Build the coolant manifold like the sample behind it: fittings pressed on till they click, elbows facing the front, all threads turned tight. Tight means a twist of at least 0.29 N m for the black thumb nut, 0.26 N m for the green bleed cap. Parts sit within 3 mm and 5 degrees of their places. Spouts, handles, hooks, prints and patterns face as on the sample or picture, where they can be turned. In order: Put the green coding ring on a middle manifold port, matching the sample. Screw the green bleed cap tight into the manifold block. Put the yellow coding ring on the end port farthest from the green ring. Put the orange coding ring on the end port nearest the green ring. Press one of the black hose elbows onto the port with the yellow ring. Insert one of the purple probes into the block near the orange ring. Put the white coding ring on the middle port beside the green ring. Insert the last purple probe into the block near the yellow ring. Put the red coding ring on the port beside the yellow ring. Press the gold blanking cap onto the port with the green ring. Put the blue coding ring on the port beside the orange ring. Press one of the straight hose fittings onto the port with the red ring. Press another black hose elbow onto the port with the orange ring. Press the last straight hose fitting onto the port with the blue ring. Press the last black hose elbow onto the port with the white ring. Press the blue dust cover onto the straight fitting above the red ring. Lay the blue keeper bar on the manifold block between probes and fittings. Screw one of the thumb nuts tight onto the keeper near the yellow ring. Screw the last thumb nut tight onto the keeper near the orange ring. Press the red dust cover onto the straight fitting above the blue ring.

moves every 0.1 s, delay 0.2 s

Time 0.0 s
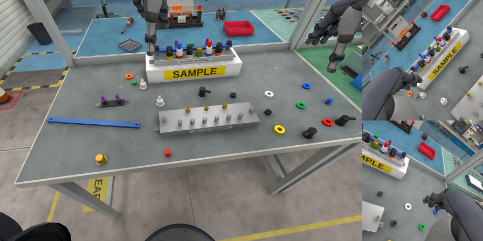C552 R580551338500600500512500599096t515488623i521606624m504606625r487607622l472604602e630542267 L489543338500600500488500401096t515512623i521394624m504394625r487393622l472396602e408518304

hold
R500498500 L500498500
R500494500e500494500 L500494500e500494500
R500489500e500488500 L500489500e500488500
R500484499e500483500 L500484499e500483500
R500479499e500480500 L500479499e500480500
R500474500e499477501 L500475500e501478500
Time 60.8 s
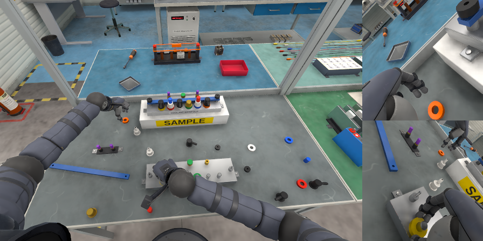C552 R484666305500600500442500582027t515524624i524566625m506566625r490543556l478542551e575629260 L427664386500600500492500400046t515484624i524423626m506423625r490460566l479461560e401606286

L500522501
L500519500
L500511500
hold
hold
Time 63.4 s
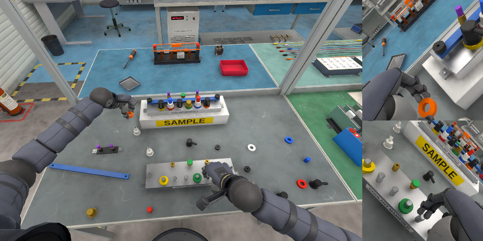C552 R531657300499600500471500596043t515518624i524575625m506575625r490540566l479539559e611617240 L442650376500600500488500401027t514477625i524435626m506435625r490460561l479460555e397605283

R552501494500510500500 L544503470499504500500
R552500494500510500500 L545503470499504500500r500499498l500499499
R552500493500510500500 L544503469500504500500t503484496i499510497m500505498l500499499
R552500493500510500500 L544502469500504500500t503485497
R551501494500511499500 L544502469499504500500t503486497i499509498m500504499r499499499l500499499
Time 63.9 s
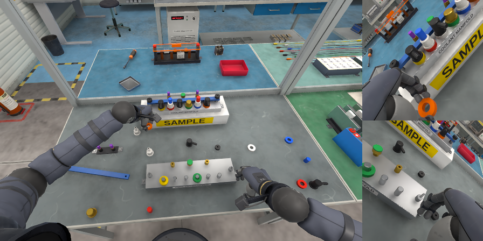C552 R560657297500600500490500599043t515518624i524575625m506575625r490540566l479539559e630597227 L467651359500600500480500402026t514477624i524435626m506435625r491460558l479460552e403612280

R550501494500512499500 L544503469499504500500
R546501495500511500500 L544503470500505500500r499498499
R539502496500509500500 L544502470500504499500e526512500
R530504496 L544502469500504499500
R522505497500502500500 L544503470500504500500t503485497i498510497m500505498
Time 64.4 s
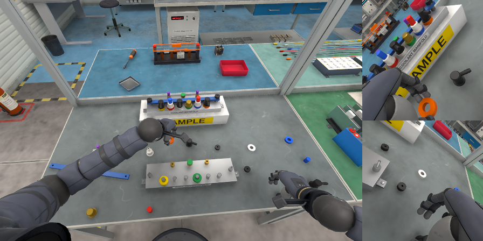C552 R590657294500600500512500599043t515518624i524575625m506575625r490540566l479539559e640570220 L494653341500600500471500404027t514477625i525435626m506435625r490458556l478459551e419622279

R512503499 L544503470500504500500t503486497
L544503469500504500500
L544503469499505500500t502486497
L544502470500505500500e534505498
L540503473500504500500
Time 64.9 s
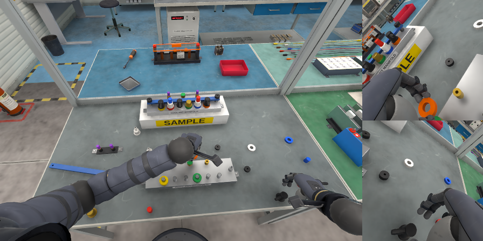C552 R598659293500600500515500599043t515518624i524575625m506575625r490540566l479539559e641565220 L519654324500600500464500407027t515477625i524435626m506435625r490457556l478458551e437628277

L534504476500504500500t502485497
L526506481t502486497m500504499
L519506487
L510504493
hold
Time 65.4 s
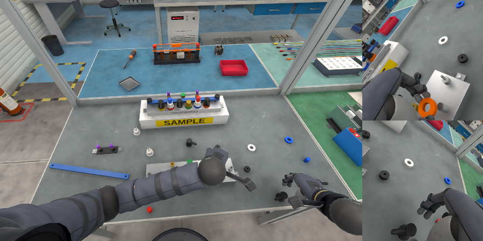C552 R598659293500600500515500599043t515518624i524575625m506575625r490540566l479539559e640565220 L538657311500600500458500409027t515477625i524435626m506435625r490457556l478459551e451630274

R500500500 L499500500
hold
hold
hold
L500504500
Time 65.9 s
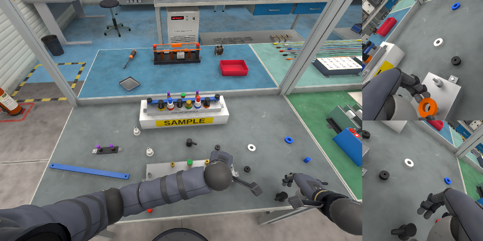C552 R598659293500600500515500599043t515518624i524575625m506575625r490540566l479539559e641565220 L540657310500600500458500409027t515477625i524435626m506435625r490457556l478459551e452630274

L499509500
L499512500
L500514500
L500514500
L499513500
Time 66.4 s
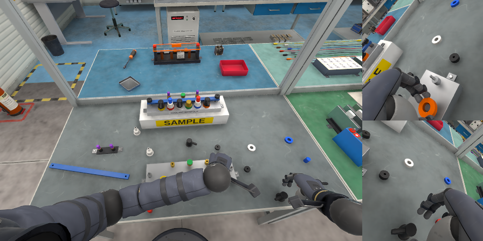C552 R598659293500600500515500599043t515518624i524575625m506575625r490540566l479539559e641565220 L539662310500600500458500409027t515477625i524435626m506435625r490457556l478459551e451631272

L500508500
hold
Lt502485497
Lt502483496i498511497m500505498
R500501500t500504500i500497500m500497500 Lt503481495i498512496m500506497
R500506500500502500500t500509499i500496500m500496499r500500499
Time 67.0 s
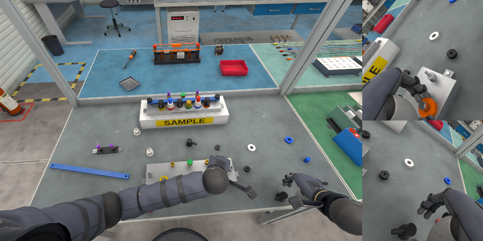C552 R598659293500600500515500599043t515518624i524575625m506575625r490540566l479539559e641565220 L539666310500600500458500409027t514477625i524436626m506435625r490457556l478459551e451631272

R500512501500505500500t500503500i500497500m500497500r500501500
R499515501500504500500t501511498i499495499m500495499r500500499l500500499
R500516500500502499500t500498500i500501500m500500501r500500501l500499500
R500515500i500501500
R500513500t499494501l500500501
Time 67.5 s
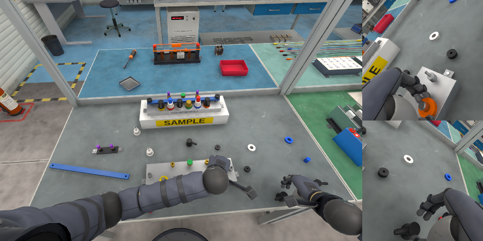C552 R598664293500600500520500598029t516526623i523570625m506570625r490540566l479539559e639573219 L539666310500600500458500409026t514477624i524436626m506435624r490457556l478458551e451631272

R500507500m500501500
R500502500
Rr500500499
hold
Rt500504500i500497500m500495500 Lt502486497i499509498m500504499
Rt500505500i500496500 Lt501495499i499503499m500502499
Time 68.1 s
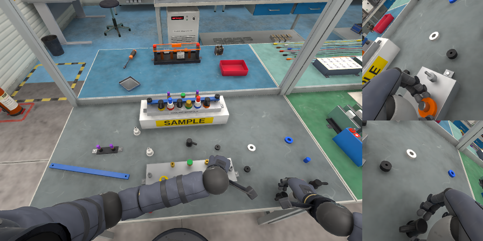C552 R598669293501600500521500598036t515521624i524572625m506572625r490540566l478539560e638576219 L539666310500600500458500409026t514477624i524436626m506435624r490457556l478459551e451631272

Rt500505500m500495500 Lt500501500i500499500m500499500
Rt500504500i500496500m500495500 Lt500502500i500498500m500498500
Rt500504500i500496500m500495500 Lt500503500i500496500m500497500
Rt500504500i500496500m500495500 Lt500504500i500495500m500496500
Rt500504500i500496500m500494500 Lt501506500i500488500m500492500r500500503l500500503
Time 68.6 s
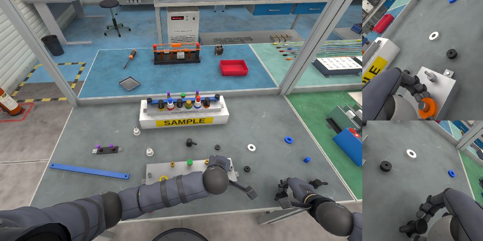C552 R598669293501600500521500598025t515527624i524567625m506565626r490540566l478539560e638576219 L539666310500600500458500409030t514479625i524434626m506433625r490457556l478459551e450631272

Rt500499500i500496500m500500499 Lt501502500i499488500r500501504l500501503
Ri500496500 Lt501500500i499489500r500502507l501502506
Rt500509498i500498499m500495498 Li499493500r500501504l500501503
Rt502523493i499493497m499488496r500500498l501500498 Lt500499500r500499503l500500503
Rt502524492i499492497m499488496r500500497 Li500499500r500500502l500500502
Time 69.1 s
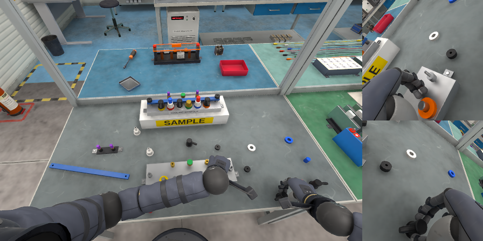C552 R598669293501600500521500598022t515526625i524562625m506563625r490540566l478539560e638576219 L539666310500600500458500409045t515483624i523422625m507425625r490459562l478460556e451631272

R499499500t502525492i498490497m499487495r500500497l501500497 L500498500r500500502
R495492501t502526490i498489496m500486494r500500497l501500497 L500488500i501502500e500498506
R488485502i498488496r500500497 L497478501i501504500r500500501l501500501
R478485503500497500500t503527490m500485493r500500497l500500498 L481479506r500501501
R468489503500492500500i498487496r500500497l500500498 L463485511500499500500i500503500
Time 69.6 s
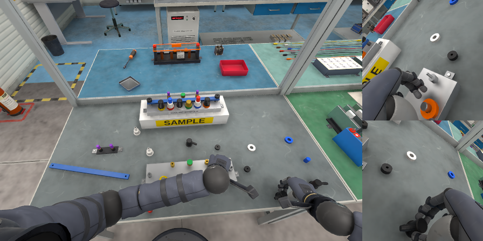C552 R597666293500600500521500598017t515530624i524563625m506562626r490540562l479539556e638575219 L539662310500600500458500409045t515482624i524421625m507425625r490459564l478460558e450631273

R464492503500487500500t503528489l500500498e495515508 L452492514500498500500r500501501l500501501
R463493505500484500500i497487495m499484492r500501497l500501498 L448496515500497499500
R458493505500483500500t503529488i497486495l500501498 L447498516501497499500e451491498
R453493505500484500500t503530488m499483492 L448499515501498500500e451488498
R450493506500484501500r499501499l500501499 L448500515500498500500e452486496
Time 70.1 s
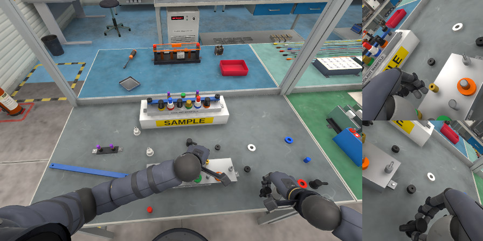C552 R576661295501600500496500600017t516530624i523563625m505561625r491541558l479540553e636584222 L514656318501600501462501408043t515482624i524424625m507425625r490460566l478461560e428628273

R450493506500484501500t503531487i498485494l500501499 L448500515500498500500e453483494
R449493506500484500500t503532486r499501499 L448499515501498500500e454479492
R449493506500484500500 L448499515501497500500e456476491
R449493506500484501500t503533485i498484494m501483491r500502499l500501499 L448499515
R450493506500484501500m501482491 L448500516500498500500
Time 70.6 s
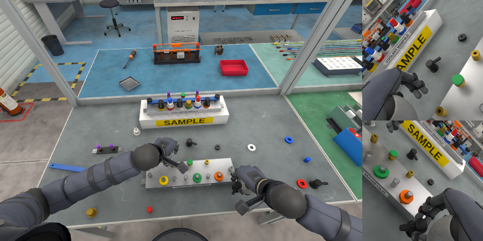C552 R548657298500600500466500594017t516530624i524563625m505561625r490542556l478541551e626603234 L485656326501600502466503406043t515482624i524424625m507425625r490460566l478461560e402617269

R450493506500484500500t503534485 L448500516500498500500
R450493506500484500500i496484494 L447499515501497500500
R450493506500484500500 L447499515
R450493506500484500500e467511538 L448499515500498500500
R450493505500483501500 L448499515500497500500
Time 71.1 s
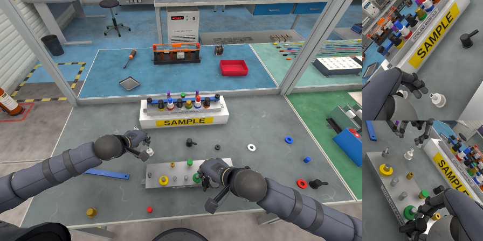C552 R520653301500600500439500579017t516530624i524562625m509562626r490543556l478542551e609616251 L456655334501600503470503405043t515482624i524424625m507425625r490460566l478461560e382600262

R452493506500483501500 L449500515501497500500
R459495505500483501500 L453501514501498500500
R465497504500484500500m496480490 L458501512501498500500
R469499503500488500500 L468503509
R472501503500492501500 L477505507
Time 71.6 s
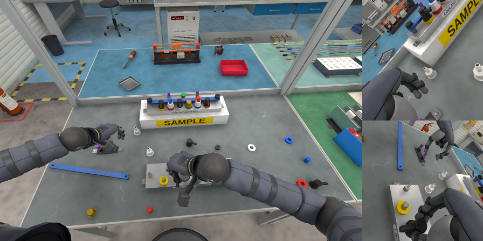C552 R496650304500600500417500556017t515530624i524562625m506562626r490543556l478542551e592618269 L429655341501600504474505404043t515482624i524424625m507425625r490460566l478461560e372582258

R478505503 L488504503
R484509502t502528489i499487495m506488494
R492507500t500525491i499488496m506490495
L501499500
Rt499525491
